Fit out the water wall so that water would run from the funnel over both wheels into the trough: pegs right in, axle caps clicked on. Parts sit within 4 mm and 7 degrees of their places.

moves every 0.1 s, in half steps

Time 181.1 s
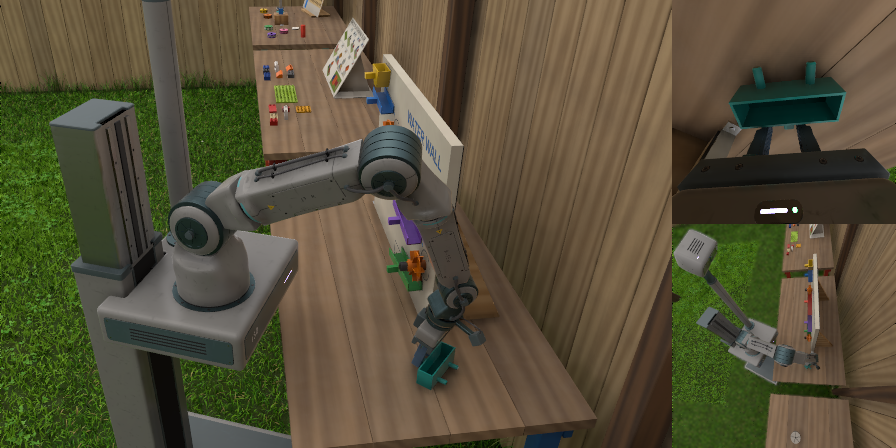C532 R553741501479597514441499419034e526605473

hold
hold
hold
hold
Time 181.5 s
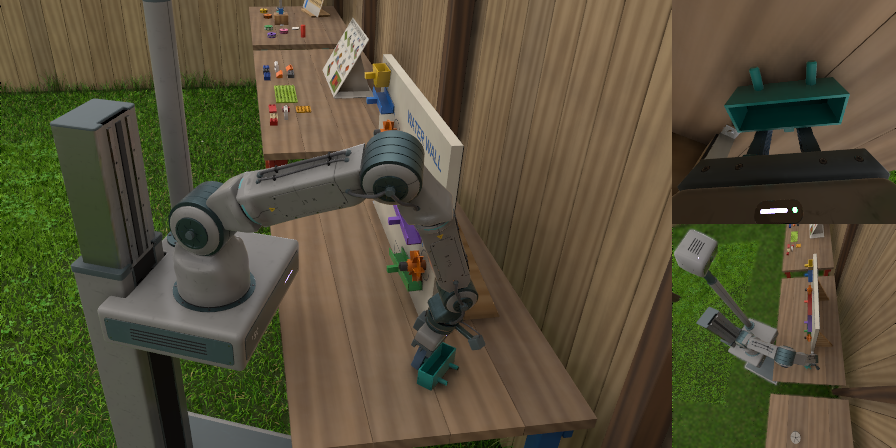C532 R553742501479597516441500420034e527607472

hold
R500496500
R500486498
R502466496
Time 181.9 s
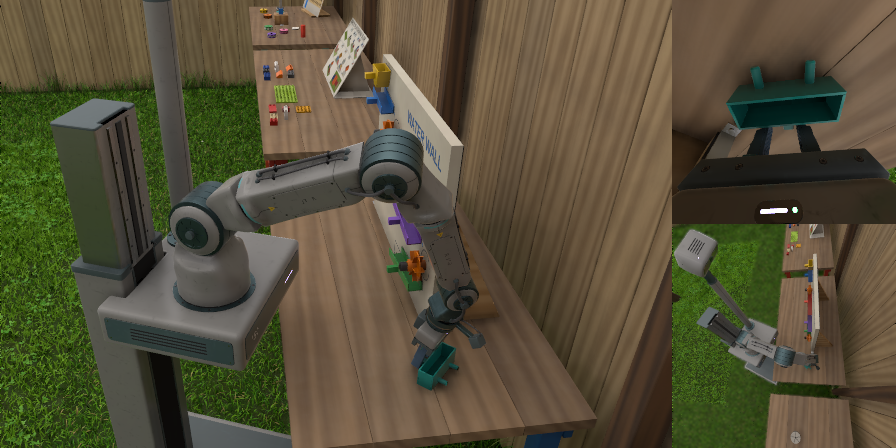C532 R553740500479597516441500420034e526606472

R505446494
R507436495
R506438497
R504458496
